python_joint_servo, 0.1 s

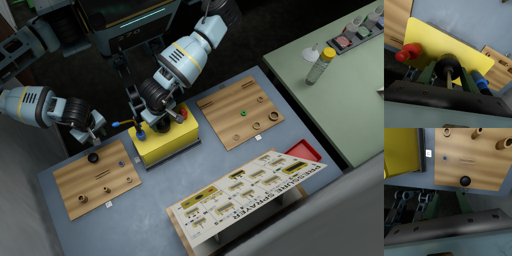R joints 132 74 -113 130 88 -79 36, 379 -328 163, 0 2 -100, 33 -95 -2, 40. L joints 139 -8 -113 77 118 -72 88, 471 -102 220, 0 0 -100, 22 -98 0, 57. Torso joints 396. Base. Camera 895 -215 1141, -35 20 -92, 49 87 0
right.servo_j([2.305, 1.290, -1.980, 2.269, 1.528, -1.386, 0.635])
right.gripper.move(0.040)
left.servo_j([2.423, -0.144, -1.975, 1.337, 2.061, -1.250, 1.544])
left.gripper.move(0.057)
torso.move(0.396)
base.move(0.000, 0.000, 0.000)

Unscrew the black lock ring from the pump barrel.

right.servo_j([2.306, 1.290, -1.979, 2.269, 1.529, -1.387, 0.635])
left.servo_j([2.465, -0.157, -2.024, 1.341, 2.124, -1.198, 2.016])
left.gripper.move(0.067)
